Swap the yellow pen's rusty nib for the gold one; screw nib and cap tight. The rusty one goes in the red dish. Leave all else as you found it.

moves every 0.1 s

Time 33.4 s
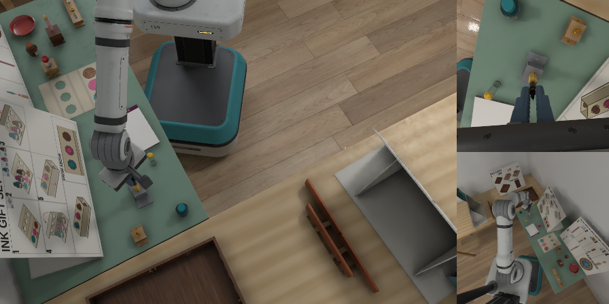C567 R438773347500600501439500421008e450664424

hold
hold
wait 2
R501500500500479500500
R501500500500457500500
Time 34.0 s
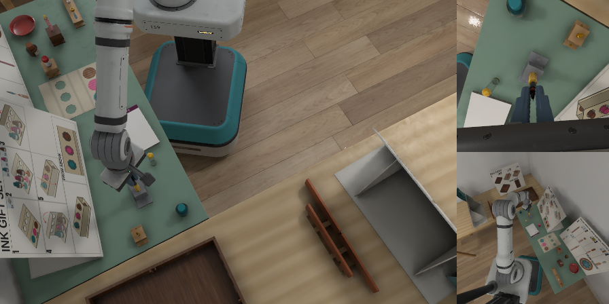C567 R438773347500600501454500411008e450664424

R500500500500447500500
R500500500500446500500
R500500500500446500500
R500500500500446500500
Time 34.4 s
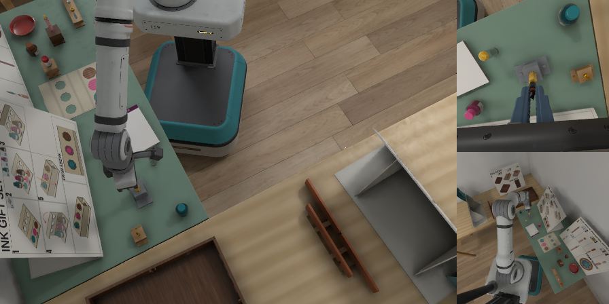C567 R438773347500600500529500404008e450664424

R500500500500446500500
R500500501500446500500
R500500501500446500500
R500500500501446500500
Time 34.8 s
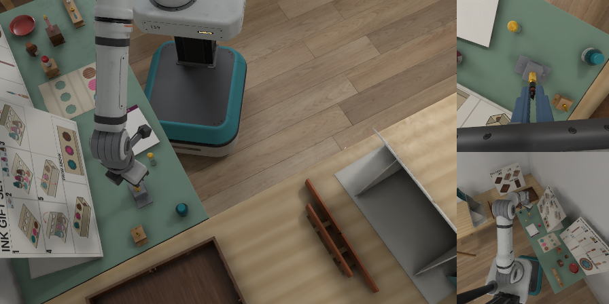C567 R438773347500600500588500452008e450664424

R500500500501446500500
R500501501500446500500
R500501501500446500500
R500501500500446500500
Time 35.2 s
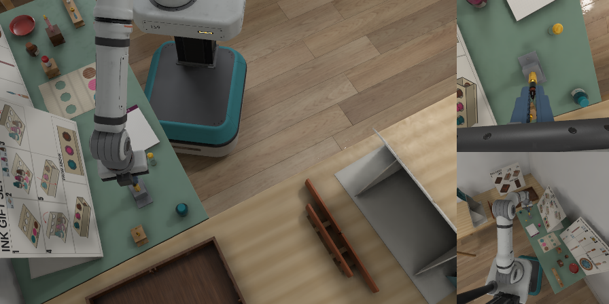C567 R438773347500600500596500526008e450664424

R500501500500446500500
R500501500500446500500
R500501500500445500500
R500501500500445500500
